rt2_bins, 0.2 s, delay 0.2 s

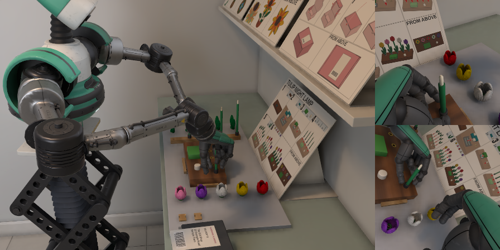R 472 -188 155, 0 0 -100, 62 79 0, 47, tips 15 16 125, 24 77 125, 6 78 126, -10 40 66, -21 39 59. L 485 -33 68, 1 -54 -84, -100 5 -4, 11, tips 15 -28 124, 16 -65 125, 7 -42 68, -10 -41 60, -21 -39 54. Base. Camera 456 -1187 723, -5 91 -40, 100 4 -2

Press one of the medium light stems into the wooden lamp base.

0 128 128 128 128 128 128 130 128 128 128 128 128 128 128 128 128 128 128 128 128 128 128 128 130 133 128 128 128 223 128 128 128 128 128 128 128 128 128 128 129 129 128 128 128 128 128 128
